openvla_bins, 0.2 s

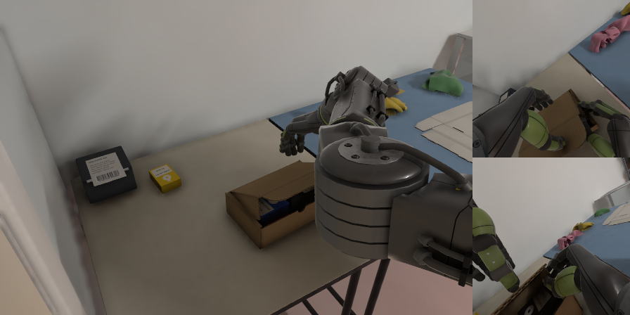R 205 33 831, -76 -9 65, 53 -67 52, 3, tips 20 39 123, 21 59 125, 4 55 124, -12 56 121, -27 56 110. L 159 0 767, 3 81 58, 53 48 -70, 70, tips 15 -5 125, 21 -89 125, 4 -90 125, -12 -90 122, -28 -91 108. Base. Camera 616, -3 -81 -59

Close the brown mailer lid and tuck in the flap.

130 128 125 129 127 124 55 125 120 129 128 133 128 128 134 129 128 134 129 128 136 128 128 128 128 128 128 128 188 128 128 128 128 128 128 128 128 128 128 128 128 128 128 128 128 128 128
